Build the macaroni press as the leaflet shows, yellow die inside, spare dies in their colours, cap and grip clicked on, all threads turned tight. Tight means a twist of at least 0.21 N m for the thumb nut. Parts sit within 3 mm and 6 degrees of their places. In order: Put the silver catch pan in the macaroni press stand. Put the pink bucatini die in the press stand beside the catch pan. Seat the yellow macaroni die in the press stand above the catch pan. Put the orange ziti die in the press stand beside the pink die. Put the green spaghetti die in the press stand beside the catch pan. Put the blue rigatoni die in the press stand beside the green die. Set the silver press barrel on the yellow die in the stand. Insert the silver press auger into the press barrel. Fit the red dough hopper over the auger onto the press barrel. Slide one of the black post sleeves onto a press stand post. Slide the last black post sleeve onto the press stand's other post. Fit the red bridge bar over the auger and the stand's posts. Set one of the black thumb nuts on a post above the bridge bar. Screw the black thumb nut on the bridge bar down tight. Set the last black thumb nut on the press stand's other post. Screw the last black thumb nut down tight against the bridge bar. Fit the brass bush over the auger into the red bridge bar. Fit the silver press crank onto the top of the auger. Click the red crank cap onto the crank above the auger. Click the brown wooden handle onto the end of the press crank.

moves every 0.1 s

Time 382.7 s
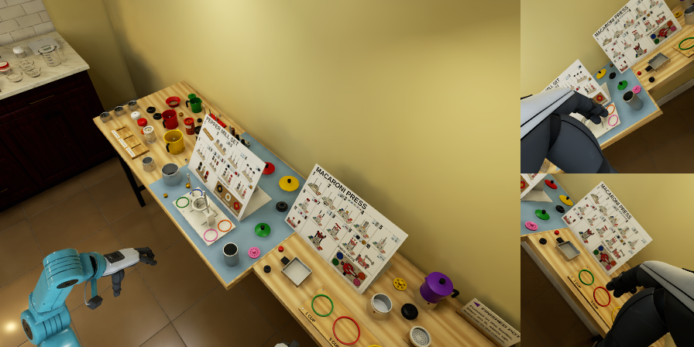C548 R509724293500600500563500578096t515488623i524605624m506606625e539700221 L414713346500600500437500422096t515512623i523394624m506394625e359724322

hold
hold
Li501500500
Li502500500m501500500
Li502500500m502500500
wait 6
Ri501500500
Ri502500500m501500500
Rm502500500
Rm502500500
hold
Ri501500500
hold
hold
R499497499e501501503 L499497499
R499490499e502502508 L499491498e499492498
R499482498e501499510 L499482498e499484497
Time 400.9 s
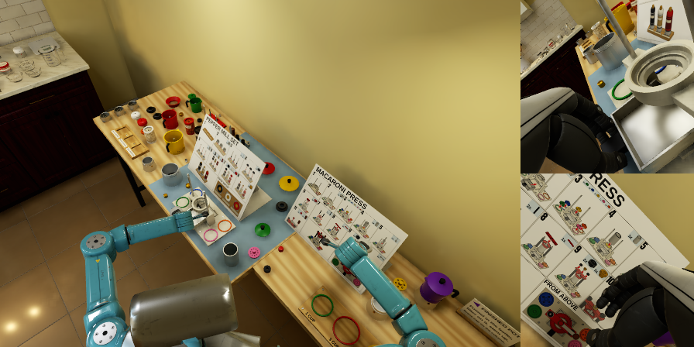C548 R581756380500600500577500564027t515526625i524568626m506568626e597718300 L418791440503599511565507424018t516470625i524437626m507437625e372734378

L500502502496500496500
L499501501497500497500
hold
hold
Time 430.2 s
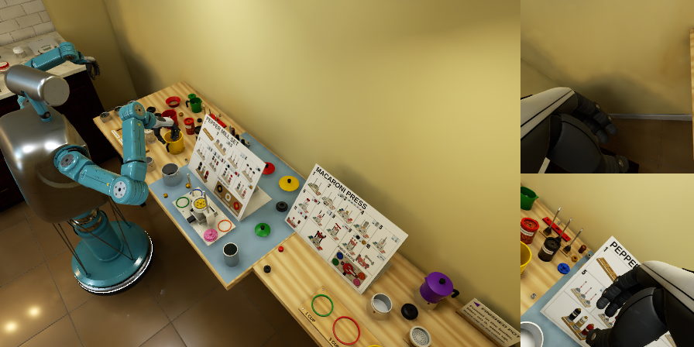C548 R403730505500600500577500564027t515526625i524568626m507568626e391716426 L272746653500600500493500400028t515475625i524431626m506432626e203724615

R468513546e517488542
R468514546e515488546
R469515545
R469517545
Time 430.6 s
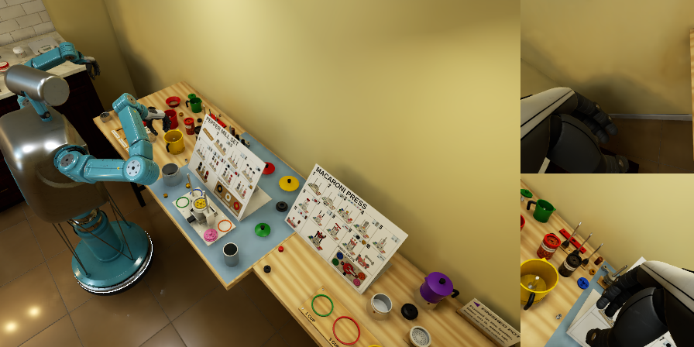C548 R390736525500600500577500564027t515526625i524568626m507568626e397711445 L272746653500600500493500400028t515475625i524431626m506432626e203724615

R469518545
R469519544
R469520544e498496555
R469521544e494497554
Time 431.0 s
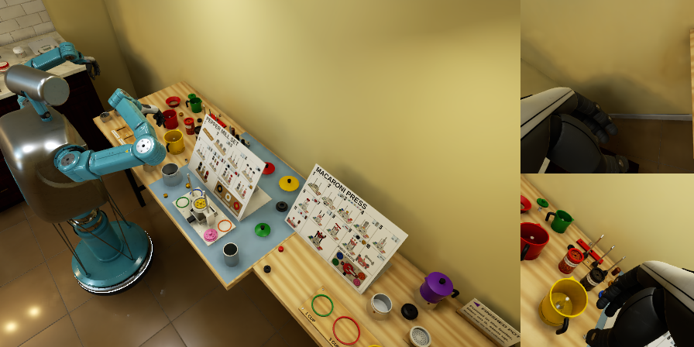C548 R377744544500600500577500564027t515526625i524568626m507568626e399709468 L272746653500600500493500400028t515475625i524431626m506432626e203724615

R469521544
R470522543
R470524542
R470524542
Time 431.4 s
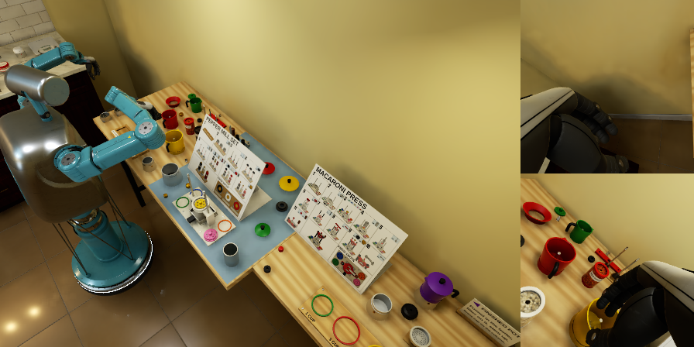C548 R364753562500600499577501564027t515526625i524568626m507568626e394710491 L272746653500600500493500400028t515475625i524431626m506432626e203724615

R470525542e478508545
R471526542
R472527541
R472529540
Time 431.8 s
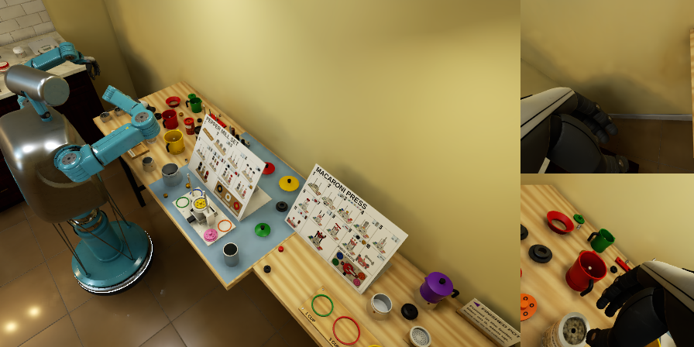C548 R352764580500600499577500564027t515526625i524568626m507568626e383715510 L272746653500600500493500400028t515475625i524431626m506432626e203724615

R472530540
R476530535
R481528528
R488525518e484523513
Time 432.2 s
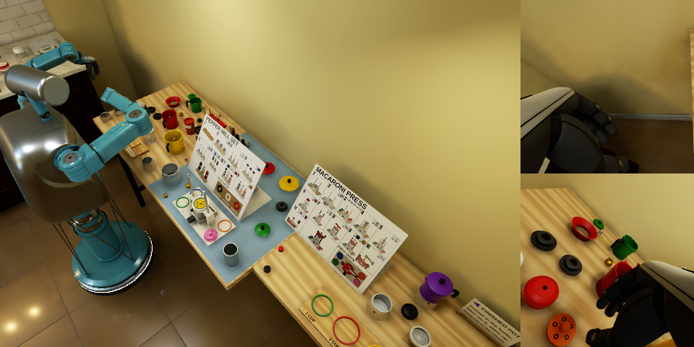C548 R342776594500600499577500564027t515526625i524568626m507568626e371723523 L272746653500600500493500400028t515475625i524431626m506432626e203724615

R495521509e492520507
R499515502e498512502
Re500504500
hold
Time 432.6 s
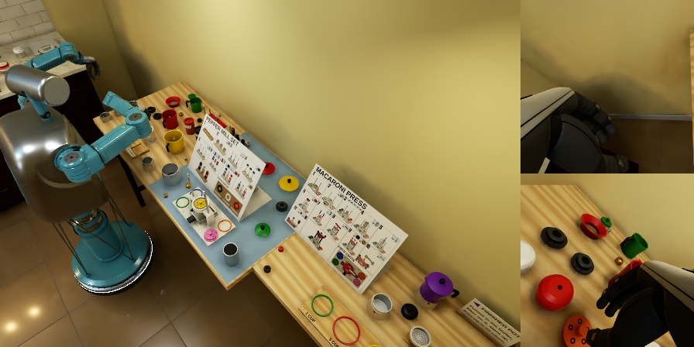C548 R340783597500600500577500564027t515526625i524568626m507568626e369729525 L272746653500600500493500400028t515475625i524431626m506432626e203724615

hold
hold
hold
hold
R500506500
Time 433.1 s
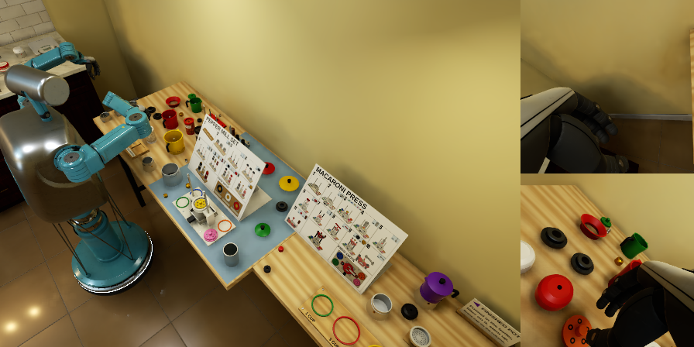C548 R340783596500600500577500564027t515526625i524568626m507568626e369729525 L272746653500600500493500400028t515475625i524431626m506432626e203724615

R500513500e500514500
R500519500e499523499
R501522500t500504500i500496500m500497500e498525499
R501520499t500506500i500494500m500494500e498523498
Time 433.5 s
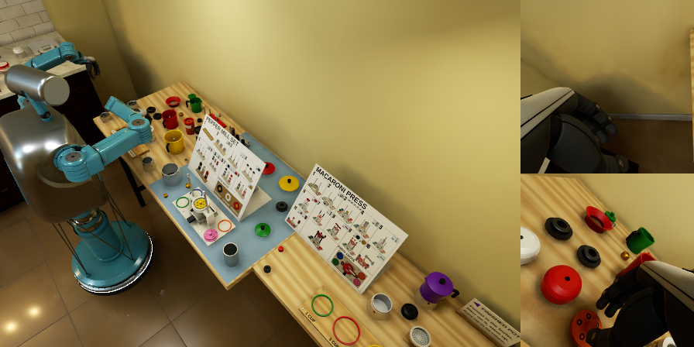C548 R341791596500600500577500564024t515527625i524566626m507567626e369736524 L272746653500600500493500400028t515475625i524431626m506432626e203724615

R500517499500499499500t500506500i500494500e498518498
R500509500t500505500i500494500m500494500e498510499
R499503500500500500500t500505500i500494500m500494500
Rt500505500i500494500m500494500
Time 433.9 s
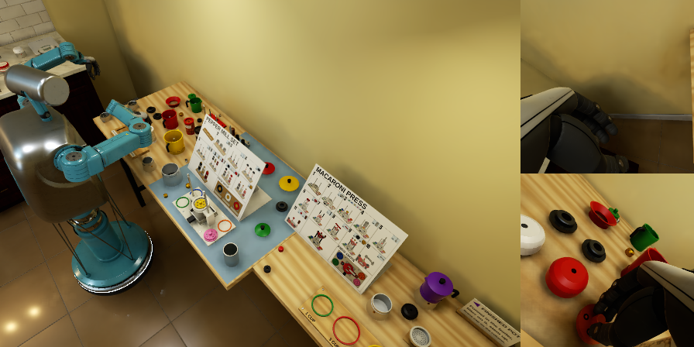C548 R340794596500600500577500564010t516534625i524559626m507559626e368741524 L272746653500600500493500400028t515475625i524431626m506432626e203724615

Rt500505500i500493500m500494500
Rt500501499i500498499m500494499
Rt500505498i499497498m500498498
Rt500510497i499496498m499497498
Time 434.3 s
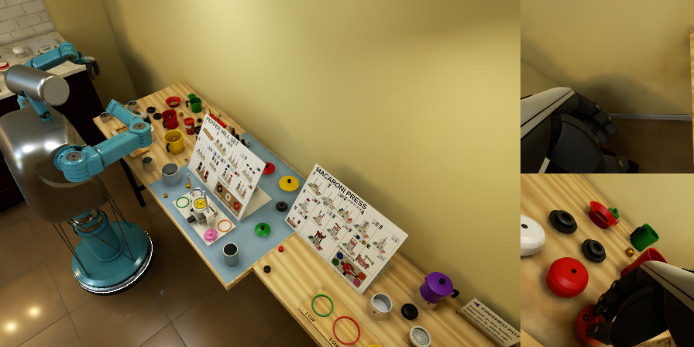C548 R340794596500600500577500564007t515534625i524556625m507556625e368741524 L272746653500600500493500400028t515475625i524431626m506432626e203724615

Rt501512497
Rt501509498
hold
Rm500496498
R500495500i499495498
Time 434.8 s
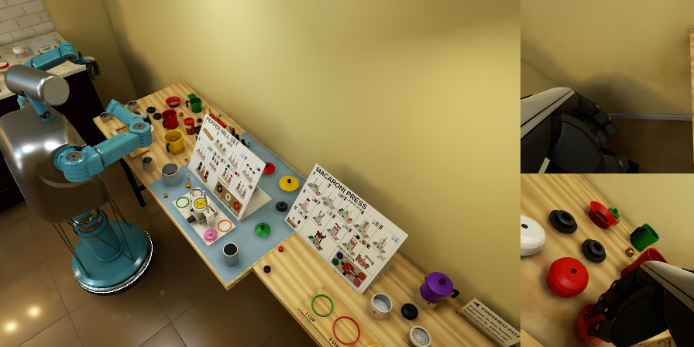C548 R340794596500600500577500564006t515536625i524557626m506557626e368741524 L272746653500600500493500400028t515475625i524431626m506432626e203724615

R501486500t501508497
R503473499500499500500
R506460498500497500500t501509497
R512452496500494500500e516466493
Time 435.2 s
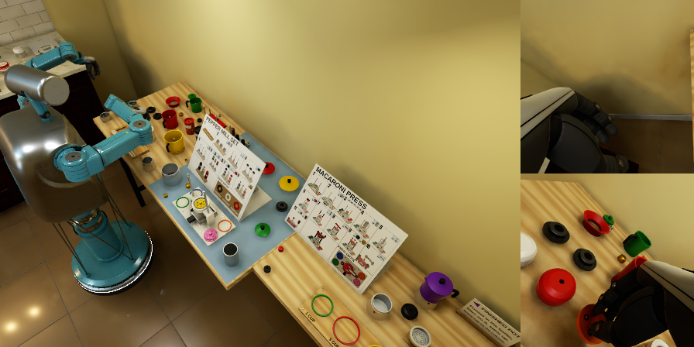C548 R342783596500600500575500566006t515536624i524556625m506556625e370736523 L272746653500600500493500400028t515475625i524431626m506432626e203724615

R518450492500490500500i498495498e523459485
R527454488499487500500t501510497m500496498e529466475
R533460485499483500500e531478469
R537470483500481500500i499494498e533488463
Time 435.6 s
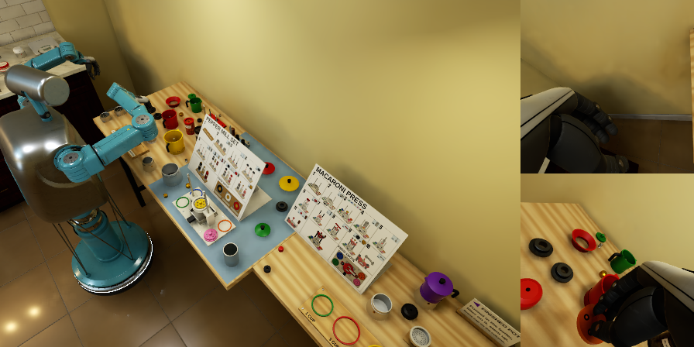C548 R352764591501600499562500578006t515536624i524557625m506556625e381723514 L272746653500600500493500400028t515475625i524431626m506432626e203724615

R539478483500481500500e531499461
R540485483500481500500e526506463
R539490483500480500500e523507462
R539494483499480500500
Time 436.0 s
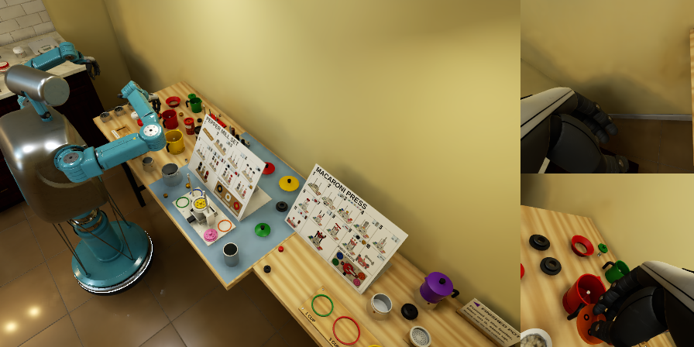C548 R368757584501600500538500593005t515536624i524556625m506556625e393724497 L272746653500600500493500400028t515475625i524431626m506432626e203724615

R538497484499481500500
R532500487500484500500
R524501490500488500500
R515501494500493500500
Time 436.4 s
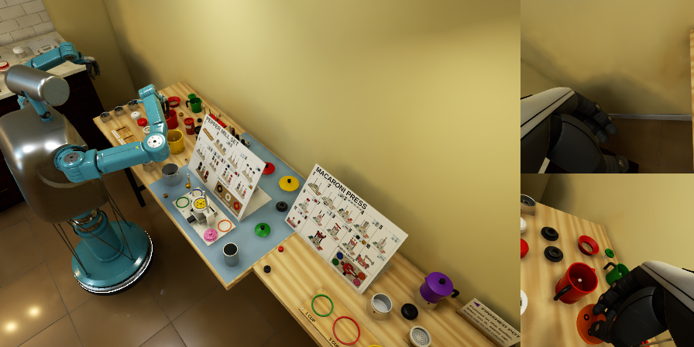C548 R381756578500600500515500599005t515536624i524556625m506556625e397726486 L272746653500600500493500400028t515475625i524431626m506432626e203724615

R506501497
hold
hold
hold
B501499497
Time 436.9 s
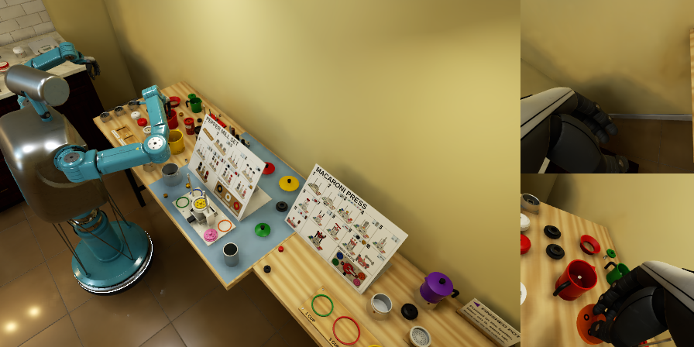C548 R383757577500600500513500599005t515536624i524556625m506556625e398727485 L272746653500600500493500400028t515475625i524431626m506432626e203724615

B503497489
B507494477
R502500500500499500500 B511491465
R502501500 B514488454
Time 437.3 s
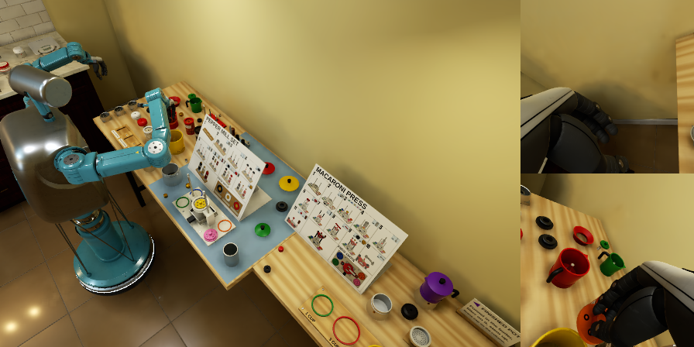C548 R391757570501600500519500598005t515536624i524556625m506556625e401727477 L286746653500600500487500401028t515475625i524431626m506432626e214724619

B516485445
R500500499 B518482437
B520480430
B521480426
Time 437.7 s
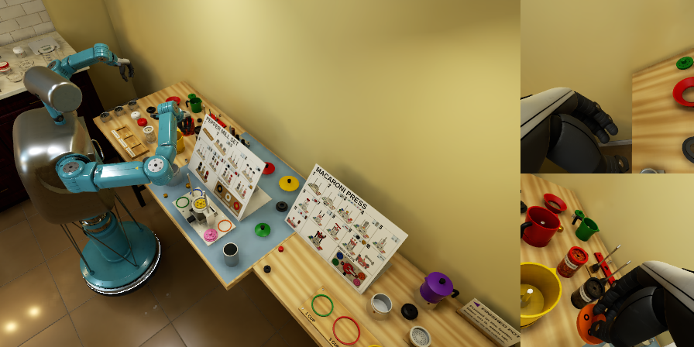C548 R414757545501600500537500593005t515536624i524556625m506556625e406727452 L326746646500600500469500405028t515475625i524431626m506432626e249724626

B522479424
B522479423
Rt502511497i498494498 B522479425
B520481429
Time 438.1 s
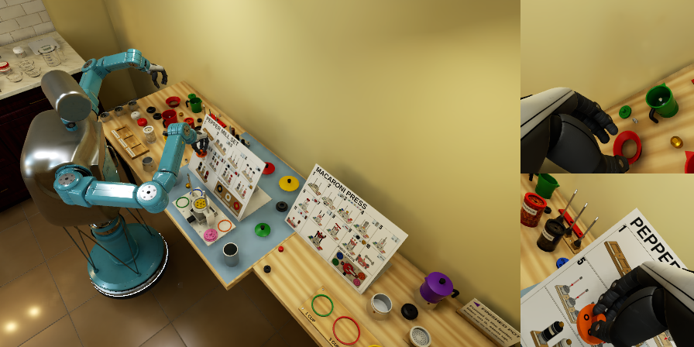C548 R436757509500600500557500582005t515536624i524557625m506556625e406727421 L373746628500600500447500415028t515475625i524431626m506432626e294724627

B519482434
B517484441
B514487450
B511490461
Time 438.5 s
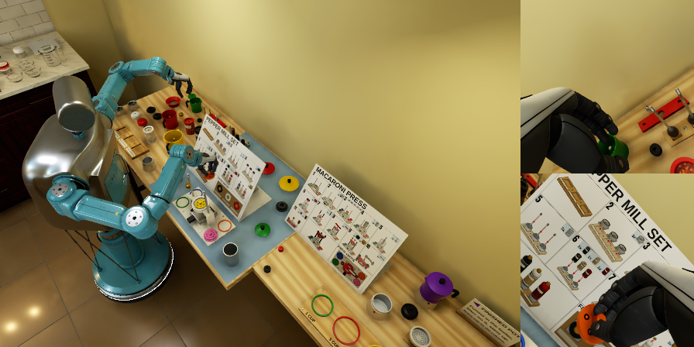C548 R446757478500600500571500570005t515536624i523557626m506556625e400727397 L406746606500600500433500426028t515475625i524431626m506432626e328724619

B508493472
B505496484
hold
hold
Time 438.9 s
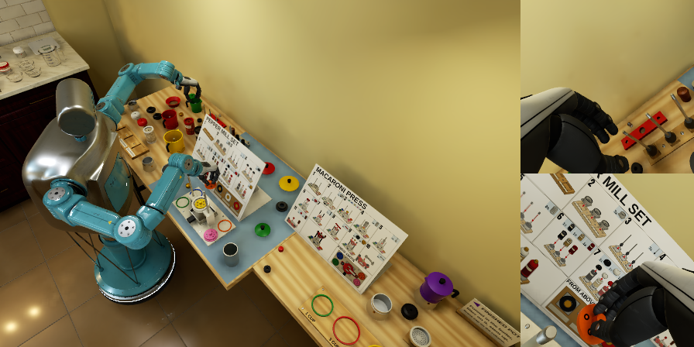C548 R448757468500600500575500566005t515536624i523557626m506556625e398727390 L415746599500600500429500430028t515475625i524431626m506432626e338724616

hold
hold
hold
R502491499
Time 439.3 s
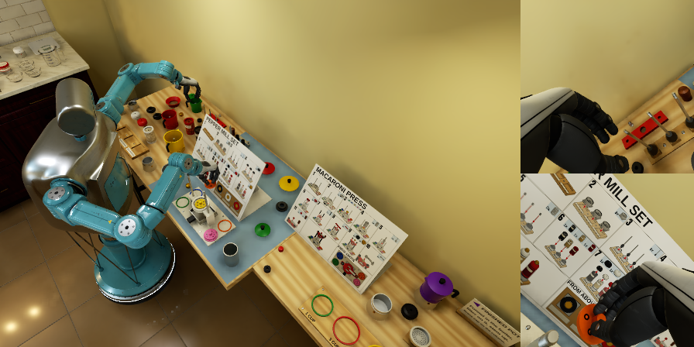C548 R448757469500600500575500566005t515536624i523557626m506556625e398727390 L415746599500600500429500430028t515475625i524431626m506432626e338724616

R505482497500498500500
R512478492500496500500
R520480487500493500500
R527486479500490500500
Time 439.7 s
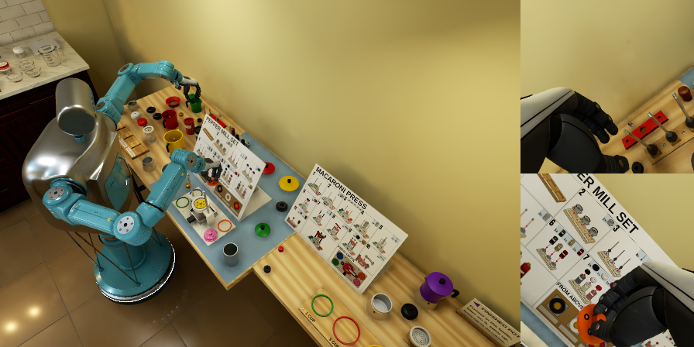C548 R453749466500600499571500570005t515536624i523557626m506556625e398723391 L415746599500600500429500430028t515475625i524431626m506432626e338724616

R530494473500487500500
R527505469500485500500
R521514468500484500500
R511524467500484500500
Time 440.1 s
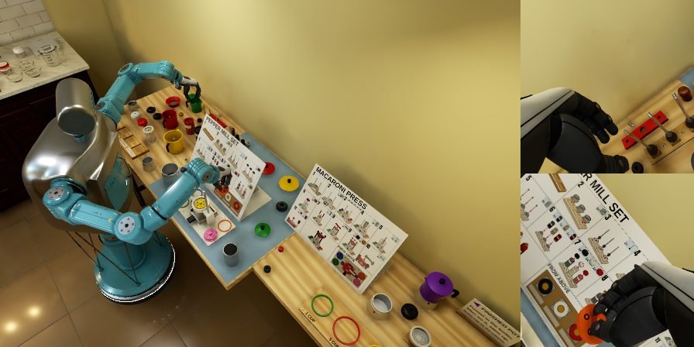C548 R463750453500600500555500583005t515536624i523557626m506556625e399725392 L415746599500600500429500430028t515475625i524431626m506432626e338724616

R503533468500485500500
R496542472500487499500
R493549478499489500500e490524484
R493551486499492500500e491523488
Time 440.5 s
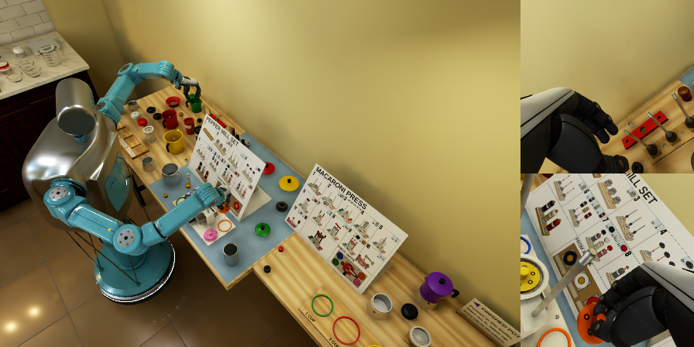C548 R463766442500600500538500592005t515536624i523557626m506556625e395735386 L415746599500600500429500430028t515475625i524431626m506432626e338724616

R495550493500496500500e493523493
R498540497
R500528499
R500514500
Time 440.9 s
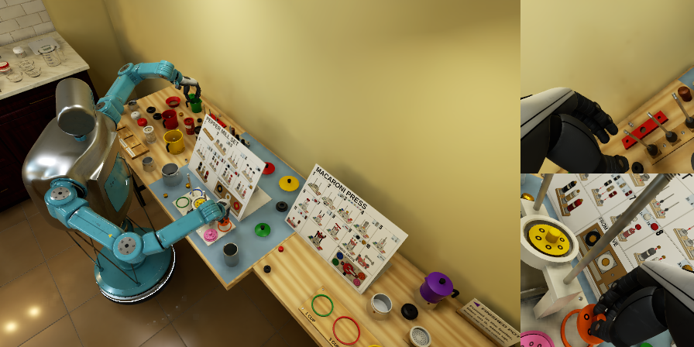C548 R462783440500600500535500594005t515536624i523557626m506556625e393743384 L415746599500600500429500430028t515475625i524431626m506432626e338724616

hold
hold
hold
R501506501500499500500
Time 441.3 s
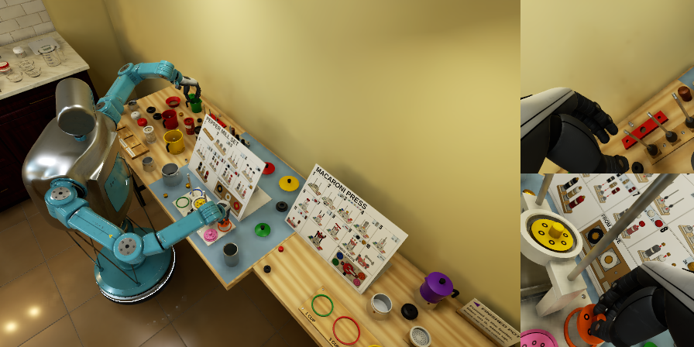C548 R461785440500600500535500594005t515536624i523557626m506556625e393743384 L415746599500600500429500430028t515475625i524431626m506432626e338724616

R502512501
R501513501
R500510500
R500508500
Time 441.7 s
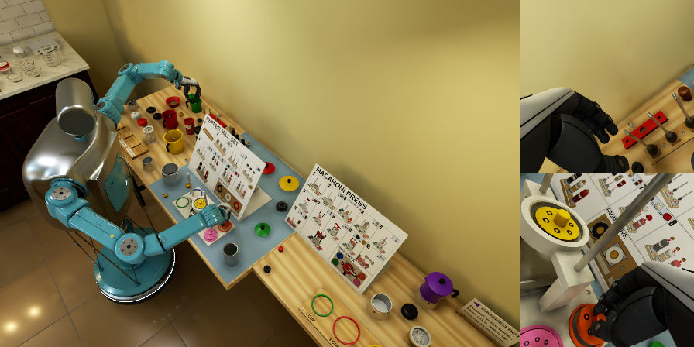C548 R462790440500600500534500594005t515536624i523557626m506556625e393745385 L415746599500600500429500430028t515475625i524431626m506432626e338724616

R500507500
R500505500
R500503500
hold
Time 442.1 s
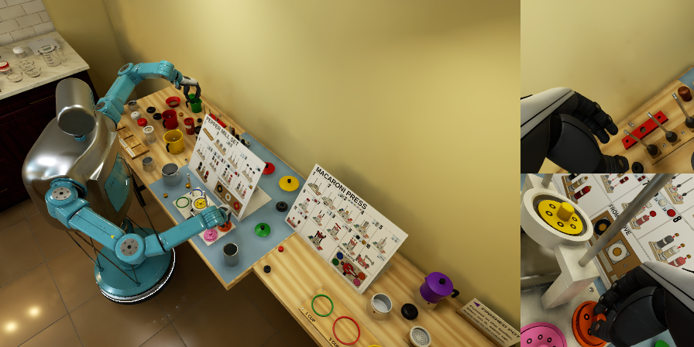C548 R462792440500600500534500594005t515536624i523557626m506556625e393747385 L415746599500600500429500430028t515475625i524431626m506432626e338724616

hold
Rt501510497i499493498
hold
hold
Rt500505498i499497498m500498499 L497504508
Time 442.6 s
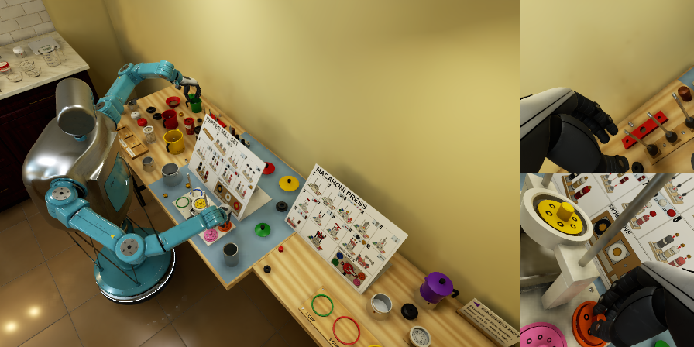C548 R462792440500600500534500594005t515536624i524557626m506556625e393747385 L415746599500600500429500430028t515475625i524431626m506432626e338724616

Rt501500500i499500500m500499500 L495508517
Rt500499500i500501500m500501500 L491514529500501500500
R500499500t500499500i500502500m500502500 L488518539
R500491500t500498500i500502500m500503500 L486521545500501500500
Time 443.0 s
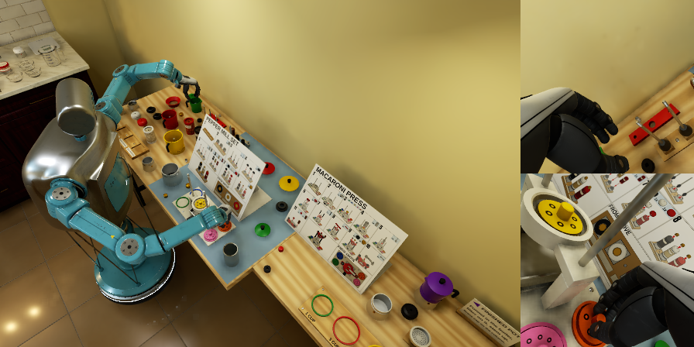C548 R462791440500600500534500594009t516534625i524558626m506557625e393747385 L412751610500600500428500430028t515475625i524431626m506432626e328727617

R500482500t500501500i499500500m500500499 L485523547500502500500
R501475496500503500500t500496500i500505500m500505500 L485523548
R502473489500506500500t500490500i500510500m500510500 L485523548500502500500e476509497
R505473480500511500500t500485500i500515500m500516501 L485522547
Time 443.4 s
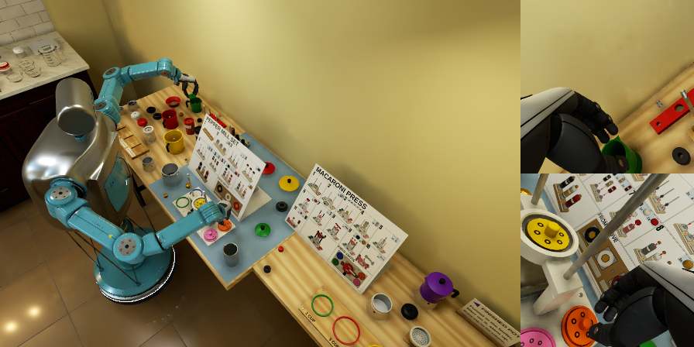C548 R462782438500600500538500593018t515530625i524563626m506563625e393743383 L406761630500600500426499432028t515475625i524431626m506432626e316730616

R507475473500515500500t500482500i500517500m500518500 L485522547
R508478469500518500500t500482500i500518500m500518500 L485523547501501500500
R508481468500519500500t500482500i500518500m500518500 L485523547501502500500
R509484467500520500500t500487500m500513500e492488484 L485523548
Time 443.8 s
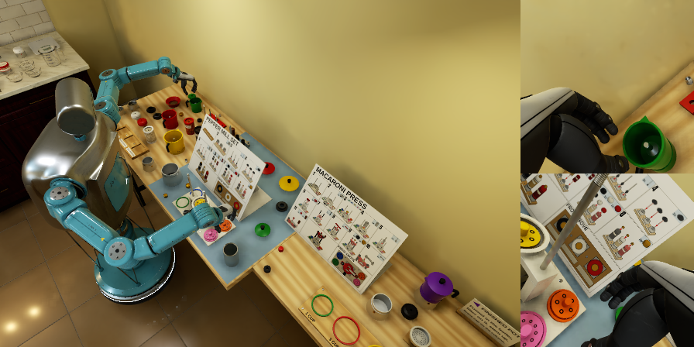C548 R465773426500600500559500581061t515509625i524585626m506585626e389738377 L399771650499600500425499434028t515475625i524431626m506432626e312731615

R509485467500519500500e491488485 L485523548500501499500
R509486467500519500500 L486522546500502499500
R508488468500519500500 L487520542
R508490468500519500500 L490515533501501500500
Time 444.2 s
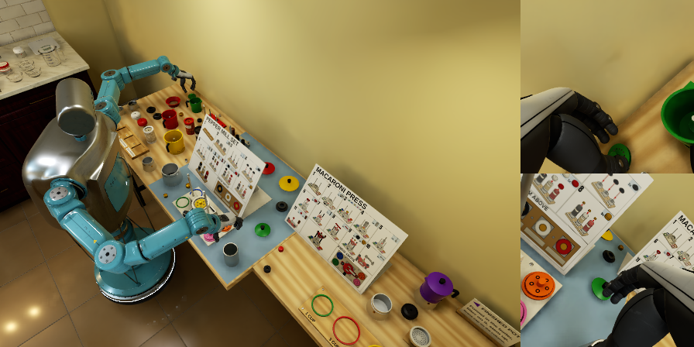C548 R469767412500600500579500561076t515501625i523592626m506592625e386734371 L394780669500600499424500435028t515475625i524431626m506432626e314731615

R508491471500517500500 L493510523
R506492476499514500500 L496505512
R504495484499509500500 L499502504
R502498492500505500500
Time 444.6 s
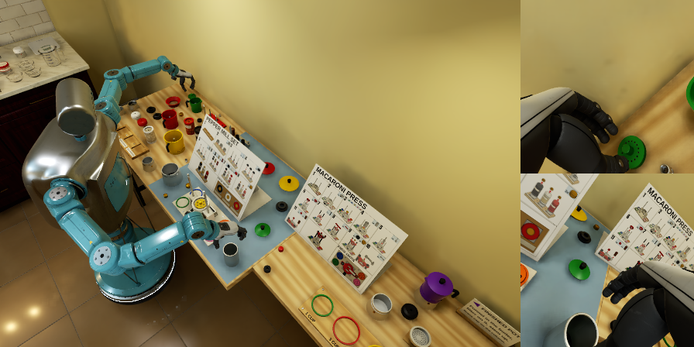C548 R471764402500600500590500544076t515501625i523592626m506592625e384732369 L392783675500600500423500436028t515475625i524431626m506432626e317731616

hold
hold
hold
R500500500
L500501500
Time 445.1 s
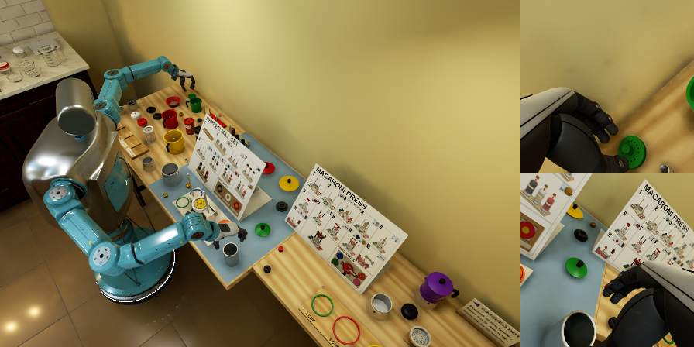C548 R471764401500600500591500542076t515501625i523592626m506592625e384732369 L392783675500600500423500436028t515475625i524431626m506432626e317731616

L502506502
L504512505
L506518507
L506522507t500495500i500504500m500504500
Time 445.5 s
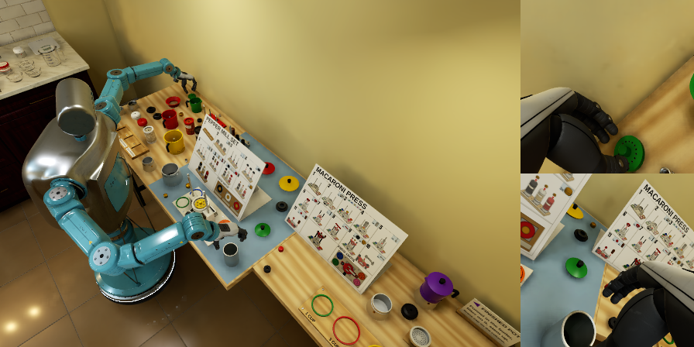C548 R471764401500600500591500542076t515501625i523592626m506592625e384732369 L394788677500600500423500436028t515475625i524431626m506432626e320731616

L503520505t500493500i500506500m500506500
L501516502500500500500t500493500i500506500m500506500
L500509500t500494500i500506500m500506500
Lt500494500i500506500m500506500
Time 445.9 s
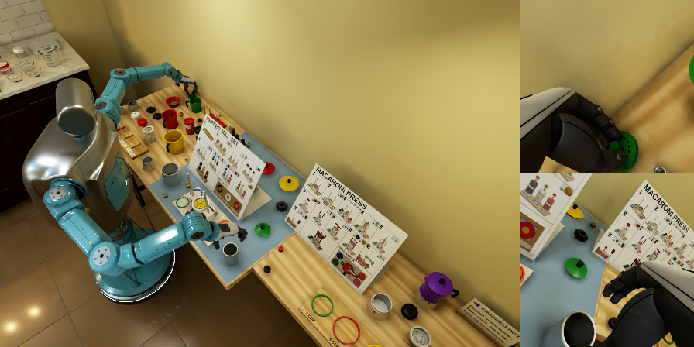C548 R471764401500600500591500542076t515501625i523592626m506592625e384732369 L394794678500600500423500436013t516467625i524439626m506439626e323731616

Lt499494500i500506500m500506500
Lt499494499i500507499m500506499
Lt500497499i500504499m500502499
Lt501493498i499503499m500503498
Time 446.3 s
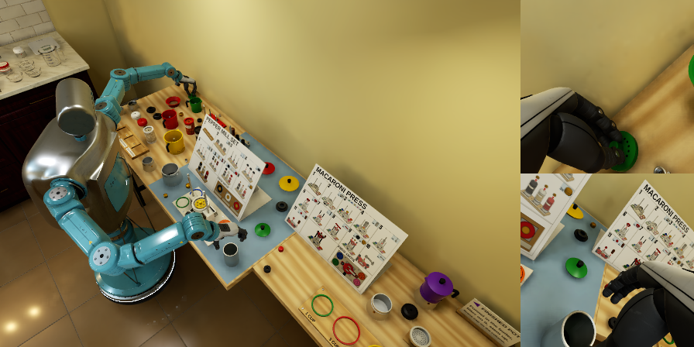C548 R471764401500600500591500542076t515501625i523592626m506592625e384732369 L394794678500600500423500436007t515465625i524444626m507442626e323731616

Lt501489496i499503498m499505497
Lt501488496i499504498
Lt501491497i499504499
Li499504499
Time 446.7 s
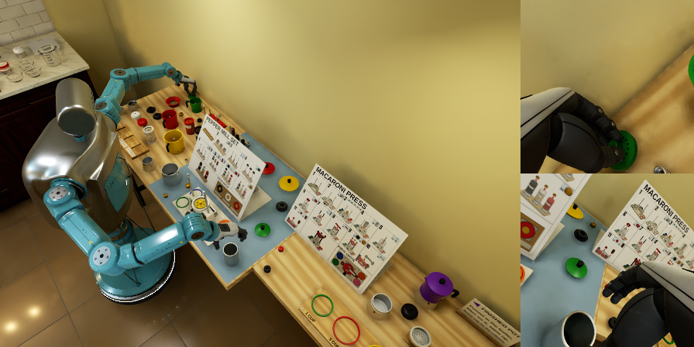C548 R471764401500600500591500542076t515501625i523592626m506592625e384732369 L394794678500600500423500436006t516463625i524443626m506443625e323731616

hold
L500495500t500491497
L501486499
L503474494e493502498
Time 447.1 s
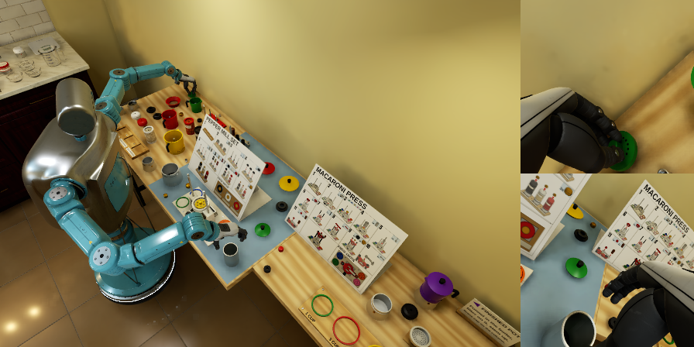C548 R471764401500600500591500542076t515501625i523592626m506592625e384732369 L394790678500600500423500436006t516463624i524443626m506443625e322731616

L506464486500501500500
L509459477
L513458468i499505498
L515460462500501500500t500490497
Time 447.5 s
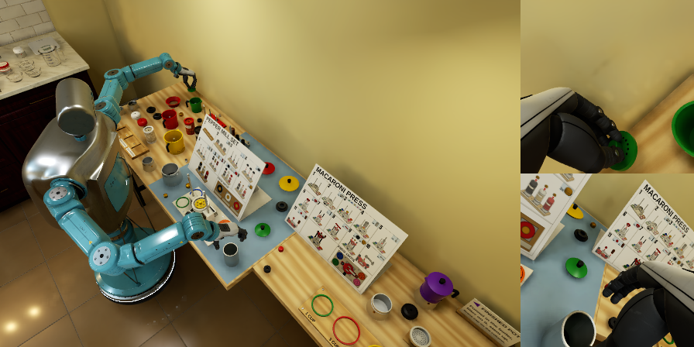C548 R471764401500600500591500542076t515501625i523592626m506592625e384732369 L399773667500600500423500437006t516463624i524443625m506443625e318731616

L516463459500502500500t500489497m500505498
L516466456499502501500
L516468454499502501500i498505498e506500502
L516470453t500489496
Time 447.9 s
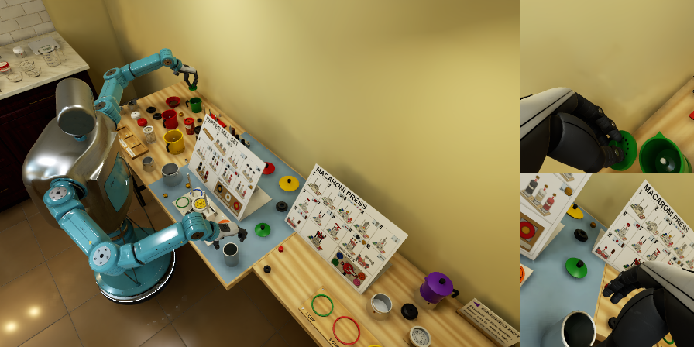C548 R471764401500600500591500542076t515501625i523592626m506592625e384732369 L405759648500600500421500439005t516463625i524443625m506443625e318730616

L516471453500502500500
L515473451
L514474450499502500500
L514475450499502500500
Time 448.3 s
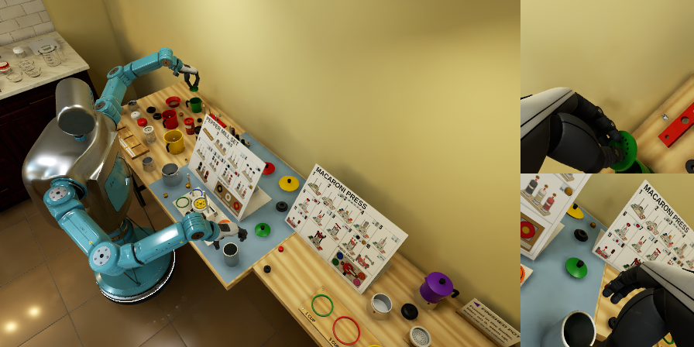C548 R471764401500600500591500542076t515501625i523592626m506592625e384732369 L411748628500600500420500441005t515463624i523443625m506443626e323728616

L514476449499502500500
L513477448500502500500
L511478448500502500500
L510479448499502500500
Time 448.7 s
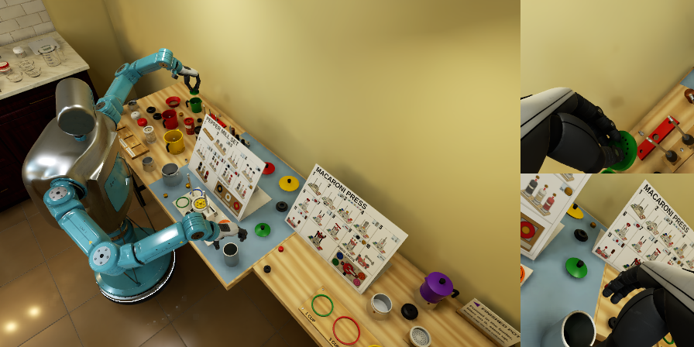C548 R471764401500600500591500542076t515501625i523592626m506592625e384732369 L416738606500600500418500443005t515463624i523443625m506443626e334724617

L510480447499503500500
L509480446
L508481445500502500500e537481489
L507483445500502500500e536477487
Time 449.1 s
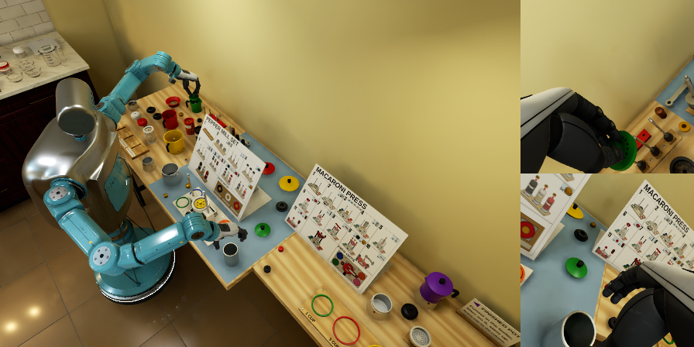C548 R471764401500600500591500542076t515501625i523592626m506592625e384732369 L419730583500600500416501445005t515463624i523443625m506443626e349718614

L506484445500502501500e538478484
L505485444499502501500e537475480
L505486444499503500500e531469477
L503487444e524463475
